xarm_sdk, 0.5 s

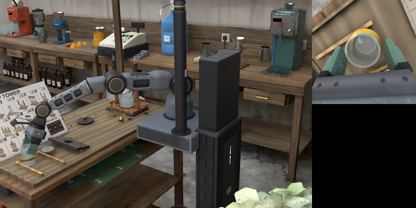R 481 592 86, 17 45 -88, 93 -37 -1, 76. Base. Camera -904 1451 833, 57 -75 -34, -80 -60 -4
arm.set_servo_cartesian([481.1, 591.7, 86.3, -179.5, -28.6, 68.0])
arm.set_gripper_position(686)
base.move(0.0, 0.0, 0.0)

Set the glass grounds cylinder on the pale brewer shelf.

arm.set_servo_cartesian([482.5, 594.7, 81.7, -179.6, -28.8, 68.0])
arm.set_gripper_position(622)
